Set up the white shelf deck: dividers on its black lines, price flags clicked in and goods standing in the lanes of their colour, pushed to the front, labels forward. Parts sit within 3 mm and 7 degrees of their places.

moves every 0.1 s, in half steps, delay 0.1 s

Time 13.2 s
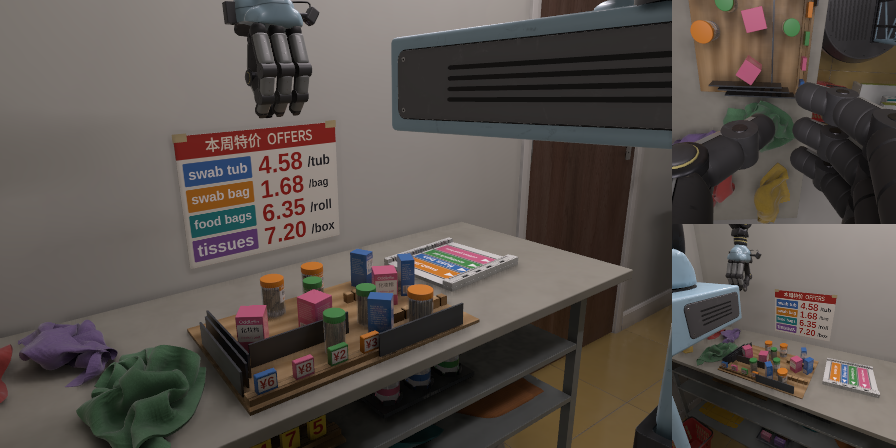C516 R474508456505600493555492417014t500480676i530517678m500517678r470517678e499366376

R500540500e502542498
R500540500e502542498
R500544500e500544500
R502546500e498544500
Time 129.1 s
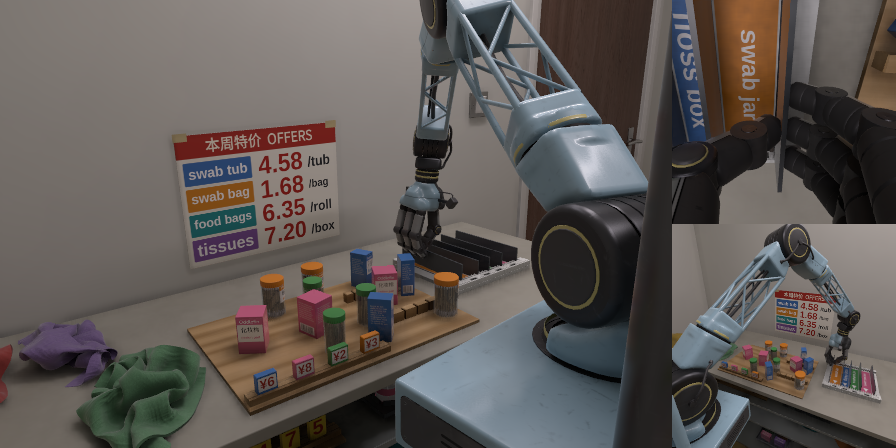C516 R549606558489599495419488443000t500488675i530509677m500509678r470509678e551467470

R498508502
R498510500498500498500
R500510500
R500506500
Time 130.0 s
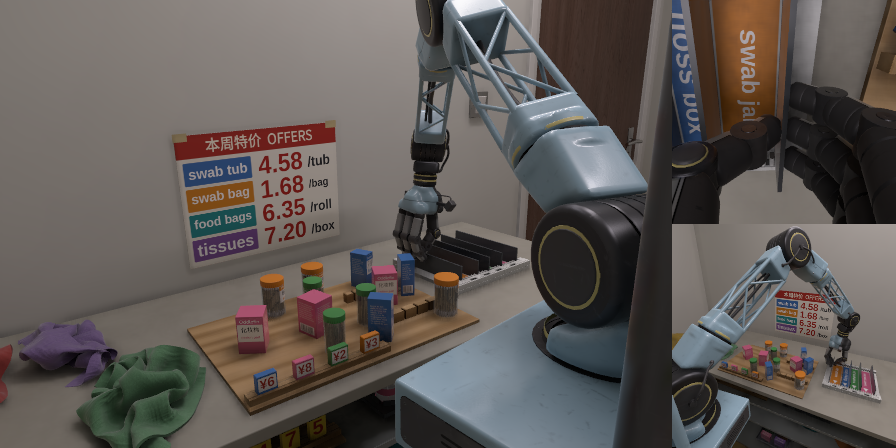C516 R549609558490599493419488443000t500487675i530509677m500509678r470509678e550469471

hold
R500496500i500501500m500501500r500501500
Rt500499500i500501500m500501500r500501500
R498494498t500497500i500503500m500503500r500503500
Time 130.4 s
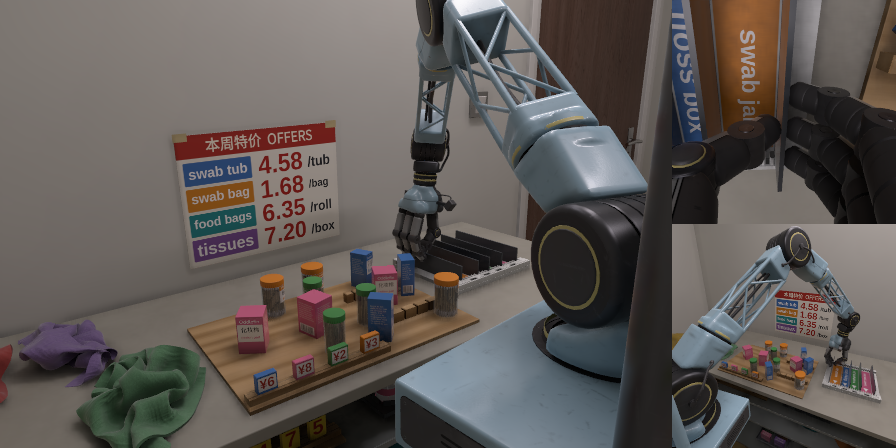C516 R549608558490599493419488443002t500485675i530511678m500511679r470511678e550469471

R496490498t500494500i500506500m500508500r500507500
R496474496t500494500m500507500
R498456496t500497500m500505500
R495430491e494466466
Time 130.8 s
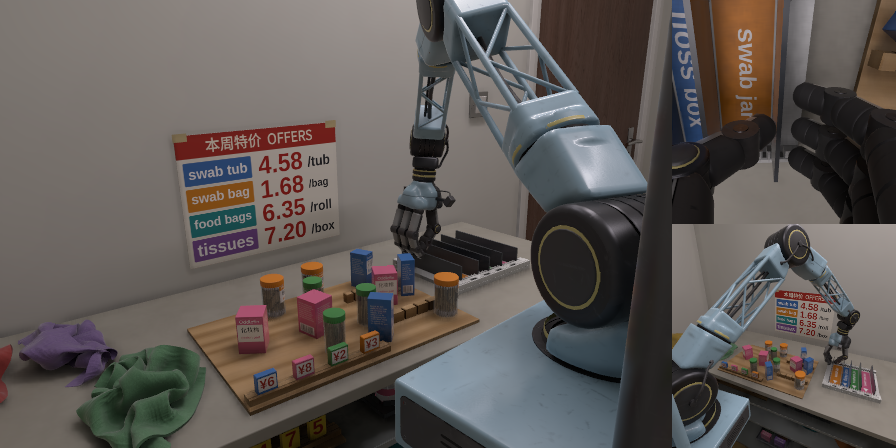C516 R548603558490599493419488443014t500480676i530517678m500518678r470517678e551466469

R486414481
R472424463
R462448450
R467476454
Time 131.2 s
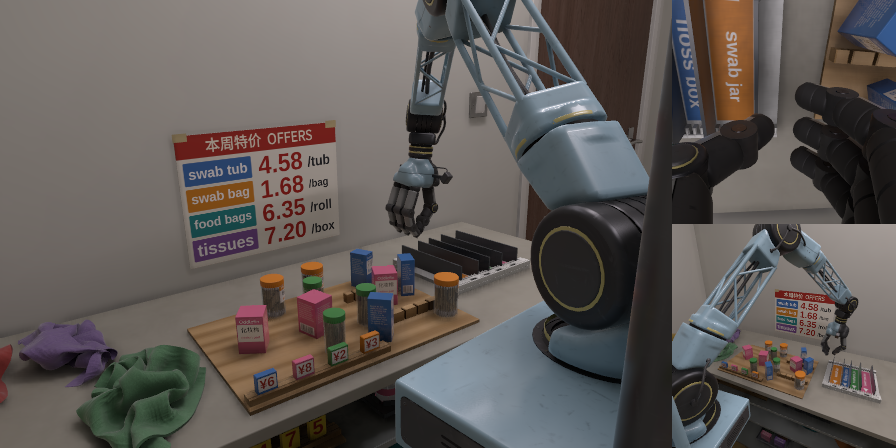C516 R543588551490599494419488443015t500480676i530517678m500518678r470518678e549456458

R474492467
R488500483
R495500494
hold
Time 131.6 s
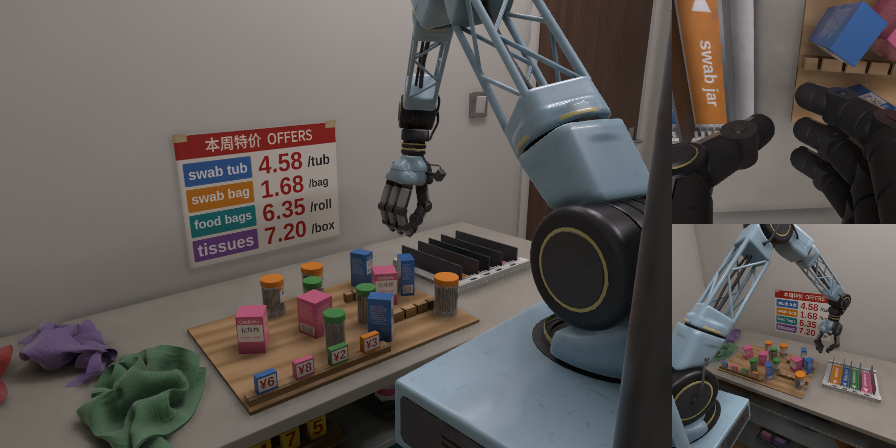C516 R540587546490599493419488443015t500480676i530517678m500518678r470518678e548454455

hold
Ri500501500r500501500
Rt500490504i500515504m500510503r500515504
Rt500466508i500548506m500533506r500548506
Rt500446505i500581495m500557503r500581494
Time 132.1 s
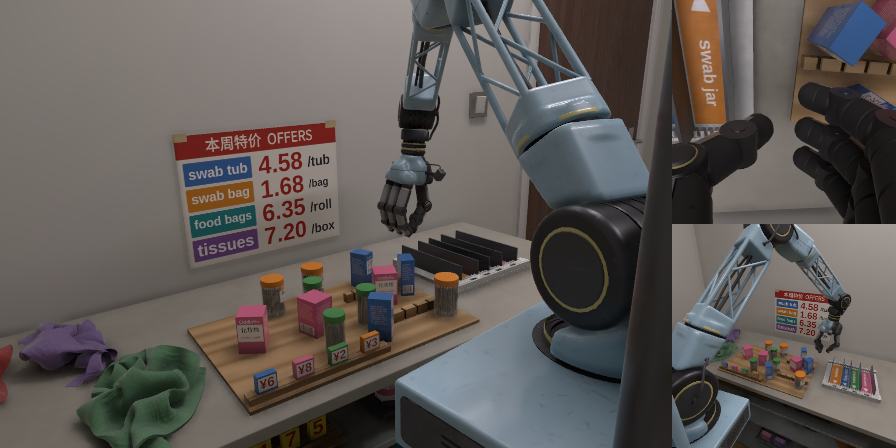C516 R540587546490599493419488443033t500472679i530532682m500528682r470532683e548454455

Rt500440498i500588478m500562497r500588478
Rt500455494i500563475m500545493r500556480
Rm500523494
Rt500484495i500514490r500515488
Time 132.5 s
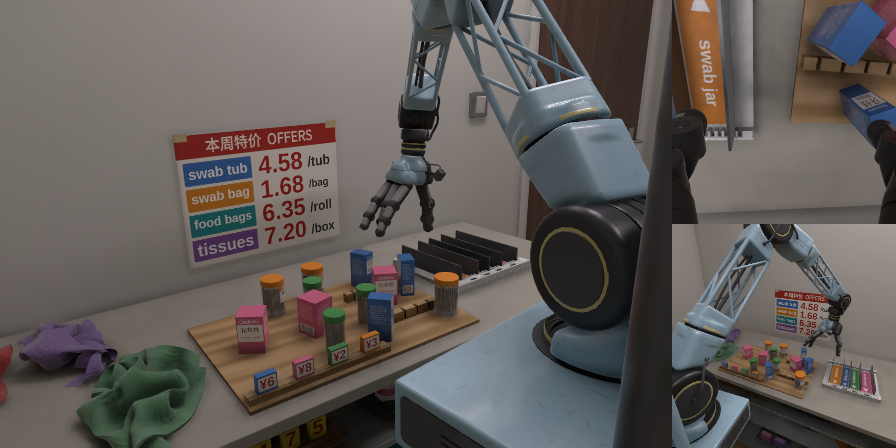C516 R540587546490599493419488443150t500415679i530619662m500588679r470614666e548454455

Ri500506495r500511491
R500498496500498500500t500497498m500499500
R494490481500490500500t500504499m500495500
R487482459502480500500t500508500m500491500
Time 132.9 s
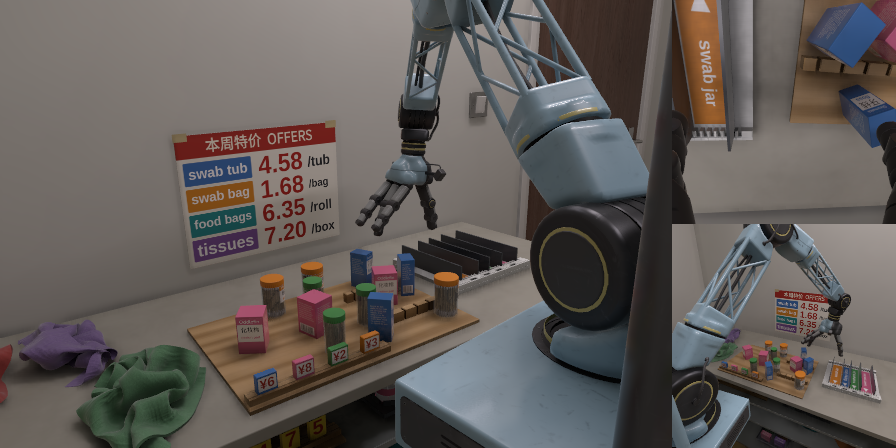C516 R539586545490599493420488441152t500410676i530624658m500588678r470624657e548453453

R476480428504466500500t500510500m500490500
R469486401504456500500t500510500m500490500e502450429
R462492384504448498500t500509500m500490500
R462496380504444498500t500507499m500489499
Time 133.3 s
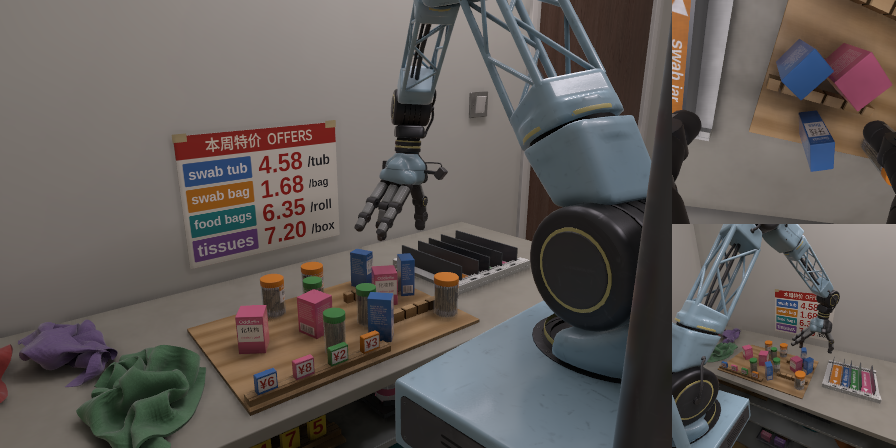C516 R533583525493600494442491419131t500421676i530625657m500575679r470624657e549443439

R462500380504444498500t500506499m500490499
R462502382502444498500t500506500m500490500
R460502380500444498500t500507500m500490500
R460502380500446498500t500508500m500489500
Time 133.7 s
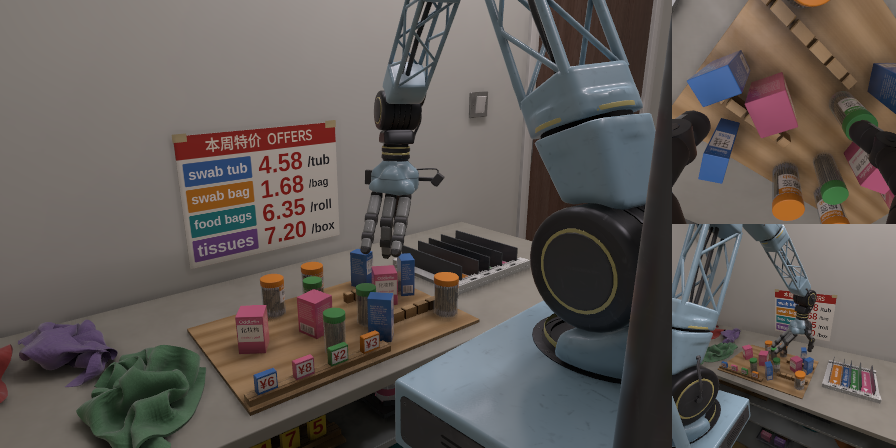C516 R525584500497600494480494402112t500428676i530625657m500563678r470624657e552434424

R462502380500446498500t500509500m500488500
R462502380500444498500t500509500m500488500
R462506382500444498500t500509500m500488500
R462508384498446498500t500509500m500488500
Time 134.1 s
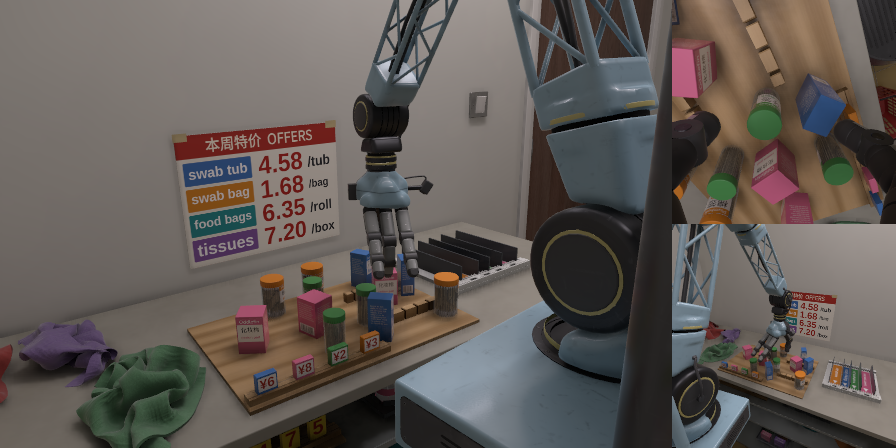C516 R517584474501600495521495402089t500437676i530625657m500549678r470624657e555429410

R463512391498450498500t500509500m500488500
R467514403498456500500t500509500m500488500
R478520430498468500500t500509500m500488500
R487520459498482500500t500509500m500488500
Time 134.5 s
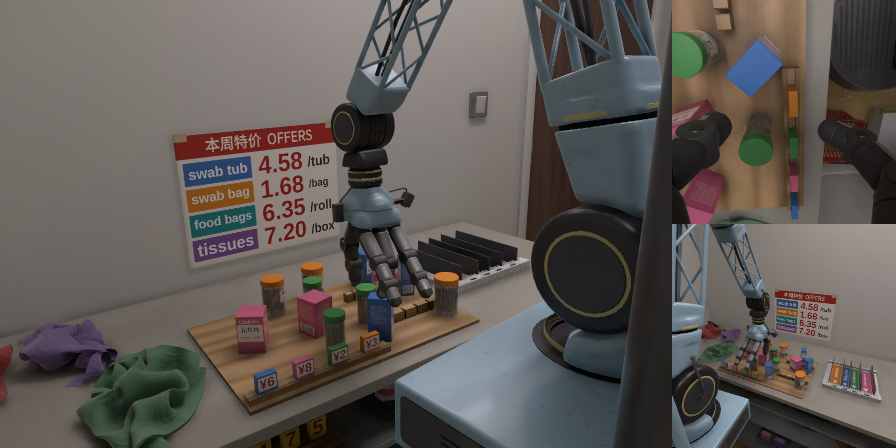C516 R511587454503600496551495414065t500447676i530625657m500535678r470624657e555427403

R494514483496492500500t500510500m500488500
Rt500512500m500495500
Rt500512500m500495500
Rt500512500m500497500
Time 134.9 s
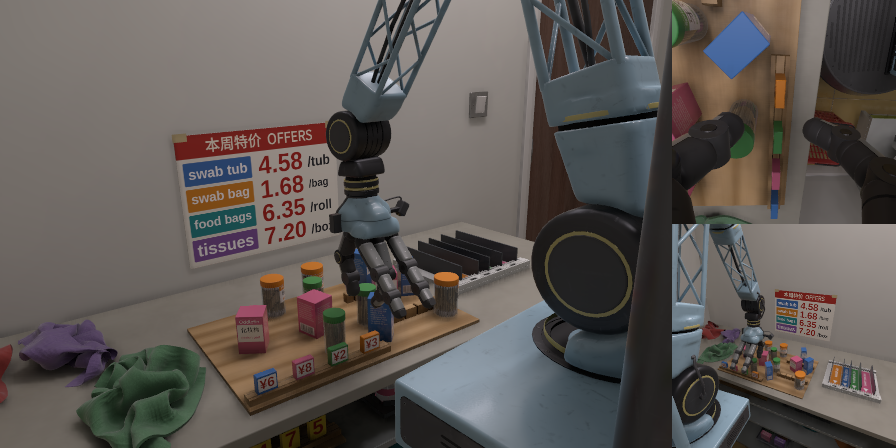C516 R510589452503600494554494416044t500458676i530625657m500526678r470624657e555428404

Rt500512500
Rt500512500m500498500
Rt500502499m500496499
Rt500508497i500498502m500486495r500496503
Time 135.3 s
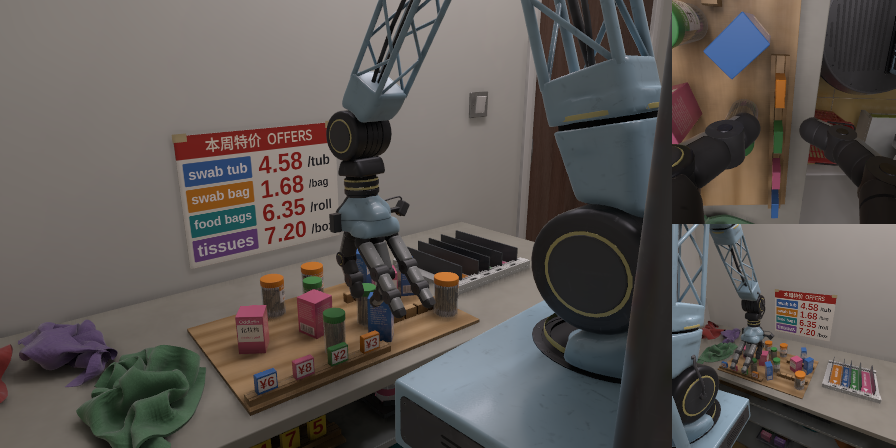C516 R510589452503600494554493416029t500470676i530625657m500523678r470624657e555428404

R500508500t500503500i500500499m500500501r500501500
R500532502t500504500m500503501
R500560502t500502501
R500582502502502498500i500505496e463530577
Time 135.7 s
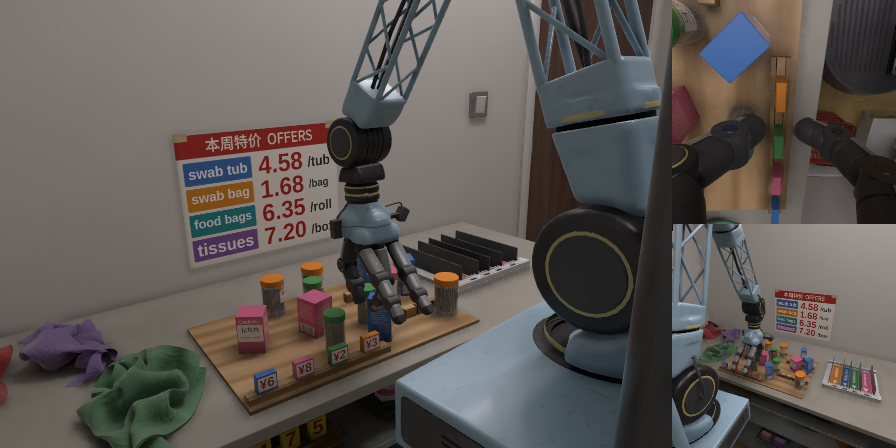C516 R510596452503600494554493416024t500473676i530620661m500521678r470624657e551430409

R500586500t500502500i500505496e470536588
R500568500e482532574
R500542500500500502500e489522548
R500518498e497508523
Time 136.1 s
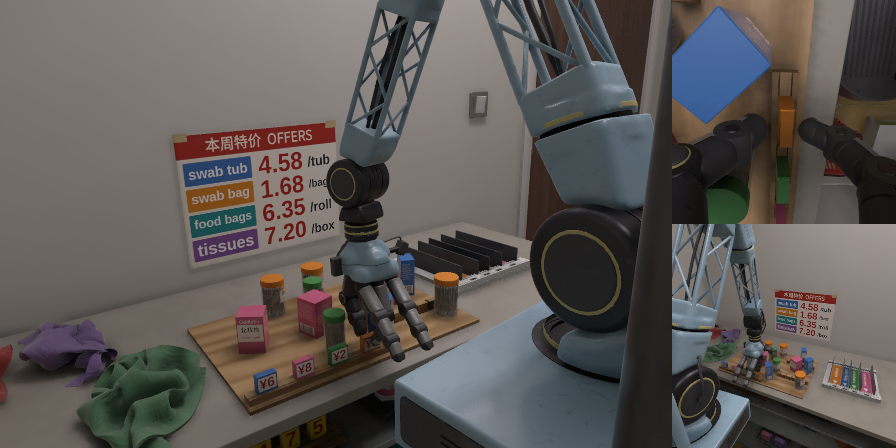C516 R510610452504600495554493416024t500475676i530624657m500522678r470625657e546436425

hold
hold
Rm500499500
Rt500503500m500496500
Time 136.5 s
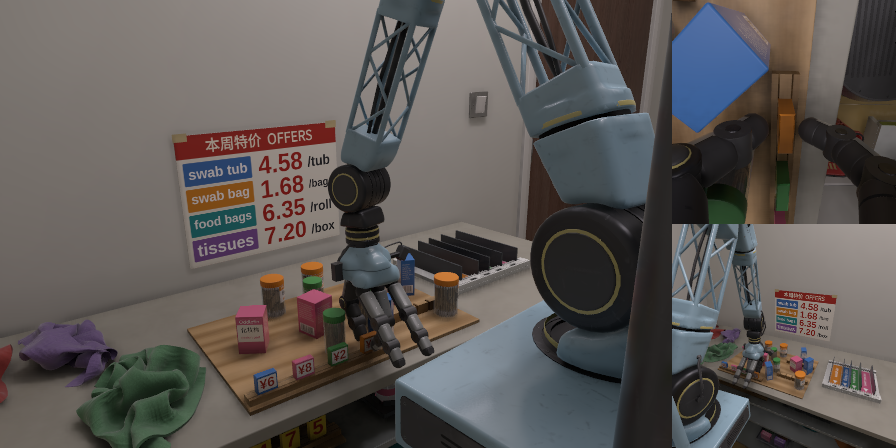C516 R510611452503600495554494416024t500475676i530625657m500522678r470625657e546436425

Rt500504500m500495500
Rt500504500m500495500
Rt500504500m500495500
Rt500504500m500495500
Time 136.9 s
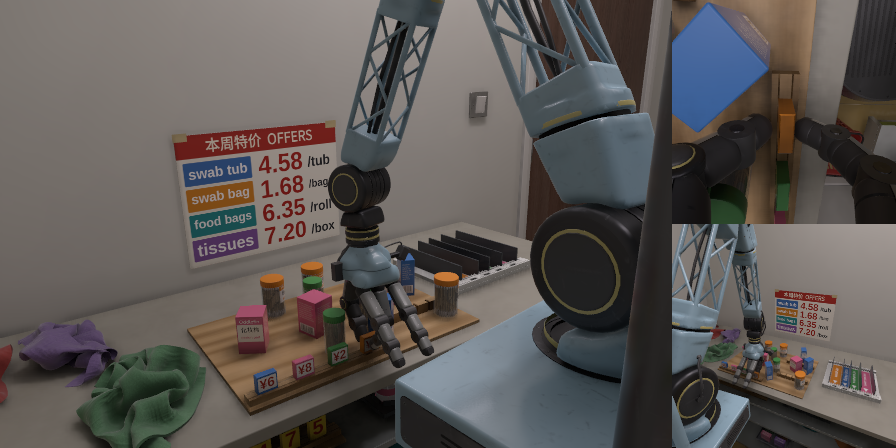C516 R510611452503600495554494416015t500479675i530625657m500517678r470625657e546436425

Rt500504500m500495500
Rt500504500m500495500
Rt500501500m500497499
Rt500512495i500497502m500478490r500496504
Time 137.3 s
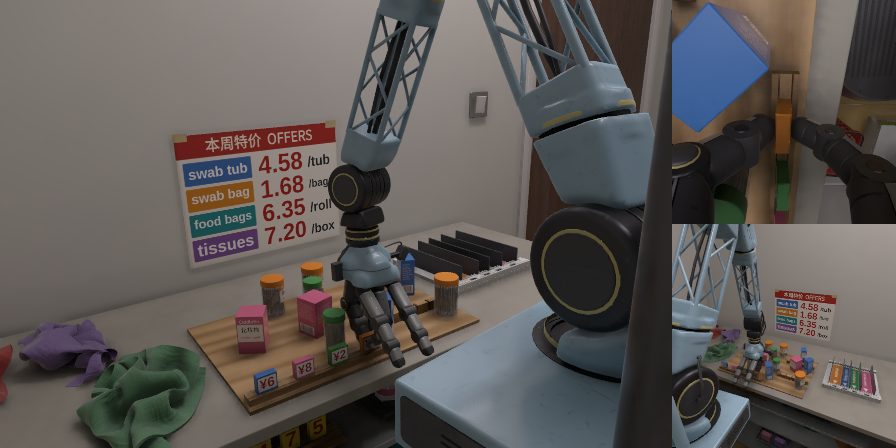C516 R510611452503600495554494416009t500482676i530625657m500514679r470625657e546436425

Rt500524488i500494506m500462477r500493506
Rt500530483i500493506m500455469
Rt500529484i500492506m500457471r500492506
R500482502t500530484i500492506m500456470r500492506
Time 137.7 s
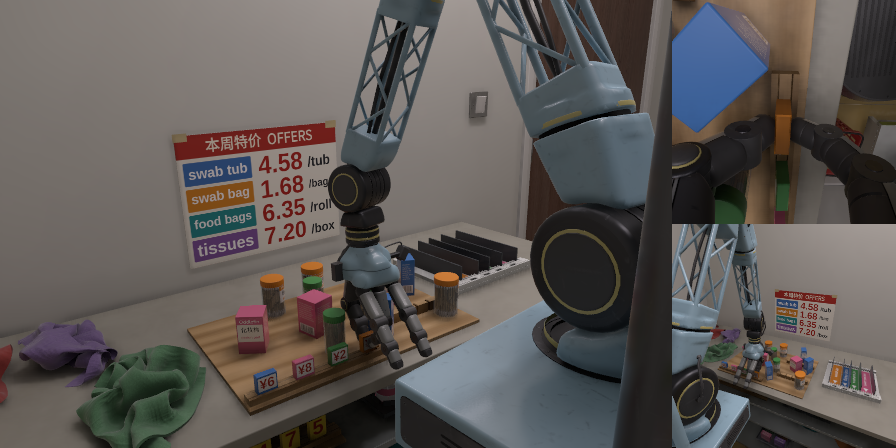C516 R510611452503600495554494416005t500484674i530618663m500512677r470618663e546436425

R500458502t500529485i500492506r500492506e537482476
R505424506i500492505r500492505
R513400511i500492505r500492505
R516410514i500492505r500492505
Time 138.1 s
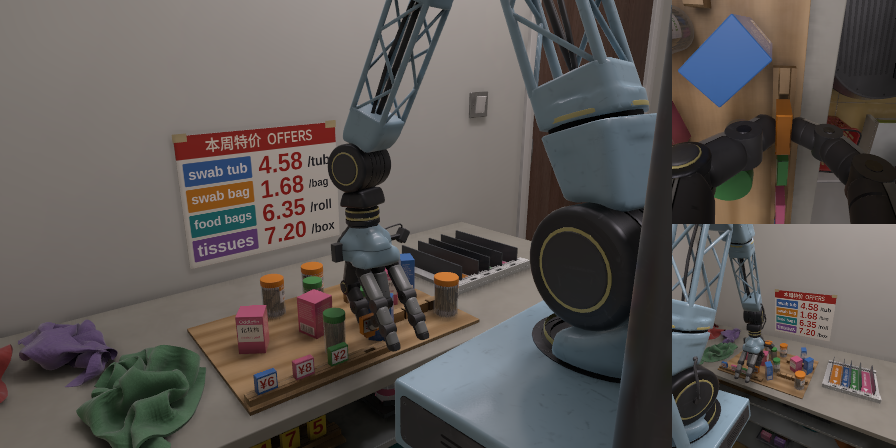C516 R511597453503600495554494416005t500484674i530608670m500512677r470608670e556430415

R516442518i500492505r500492505
R517468522i500492505r500492504
R519474522
R520472518
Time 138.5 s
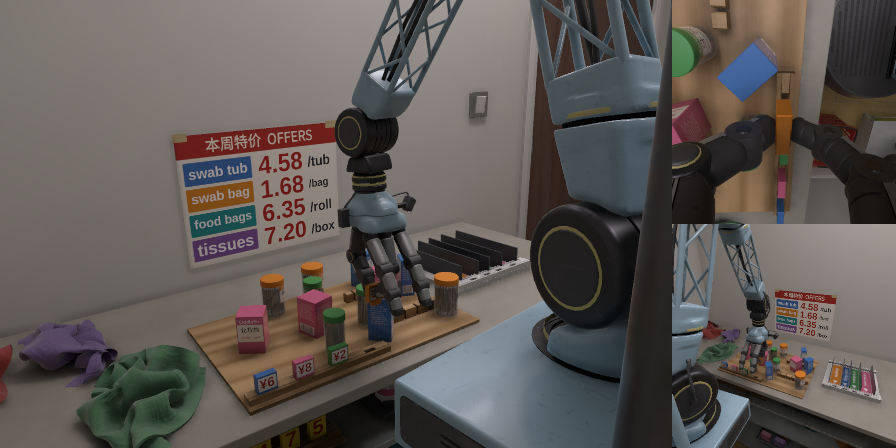C516 R515587457503600495554494416005t500484674i530599675m500512677r470598675e561428407

R516470520i500499500r500496501
R518474520500500498500e520498496
R519486522e525500511
R523496526i500498501m500455470e524504519
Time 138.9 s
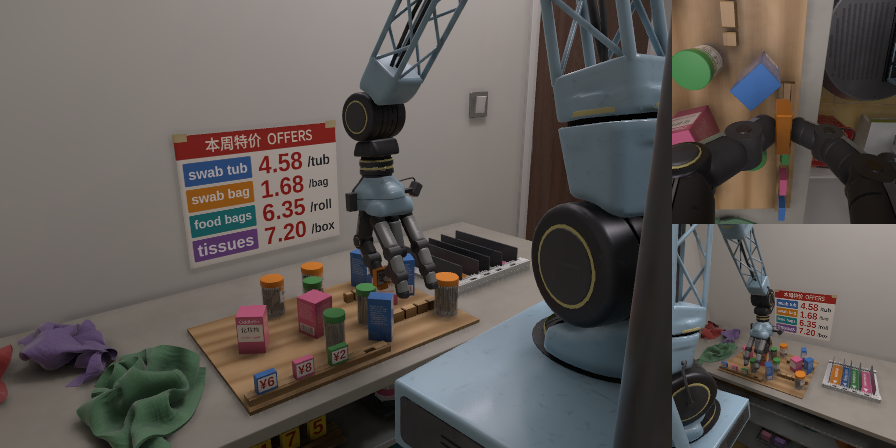C516 R519582461504600495554493416005t500484674i530598675m500512677r470594676e566427406

R523498526498500500500e523504522
R521498524e522504520
R521498524e522504520
R521500522e522504518
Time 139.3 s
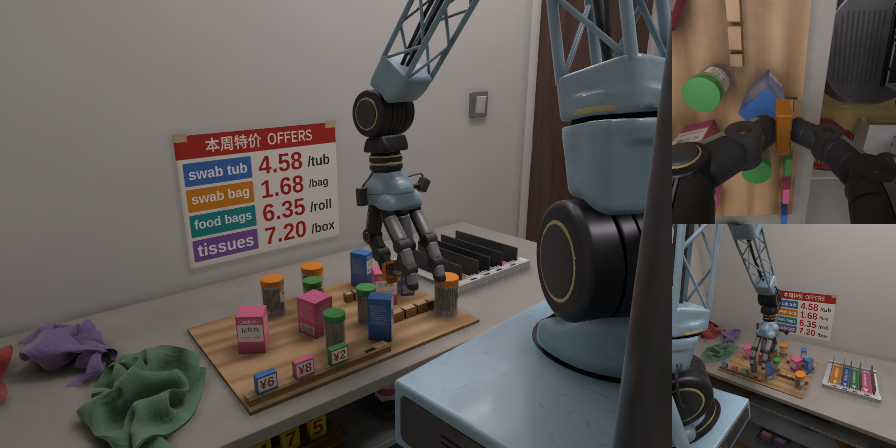C516 R523582467504600494554493416005t500484674i530596676m500512677r470594676e570428410

R521500522e522504518
R523500526e524506519
R532500537500498498500e533508528
R541500546e542512535
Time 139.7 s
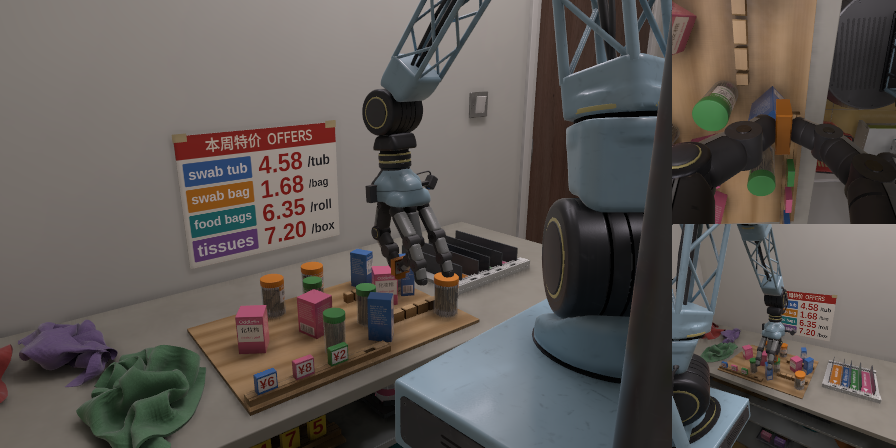C516 R528582473504600494554492416005t500484674i530596676m500512677r470594676e576429415

R546502549e548514537
R548502553e553518538
R555502562e564524545
R567504573498500498500e574530552
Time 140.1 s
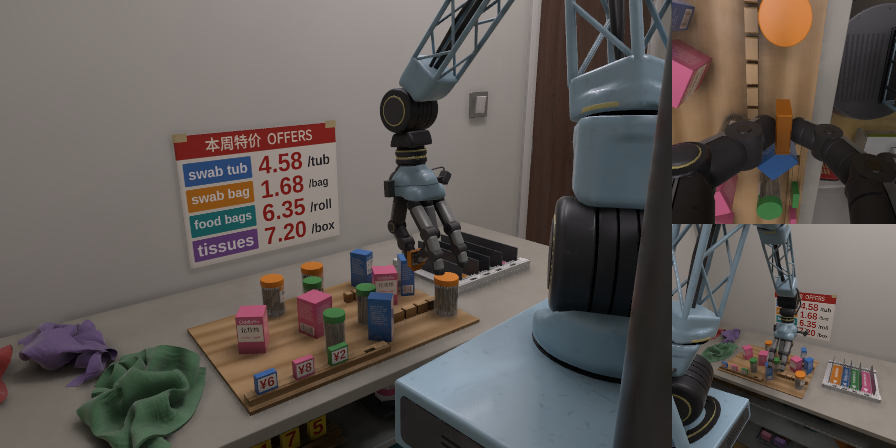C516 R539582484505600493555492417005t500484674i530596676m500512677r470594676e588433424

R576504584e585540557
R581504589e597548557
R585502593500498498500e605556556
R585504593e607566554
